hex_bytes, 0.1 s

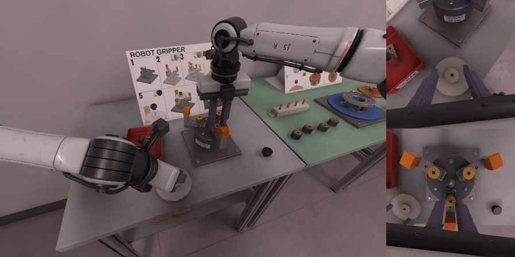R 77 349 386, 0 100 0, 98 0 19, 24. L -61 417 257, 22 86 45, 90 0 -44, 60. Head -1 43. Camera 476, 0 68 73, 100 0 0

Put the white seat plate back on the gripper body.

8008008008007FFAD3FF5800800800800800800881800800
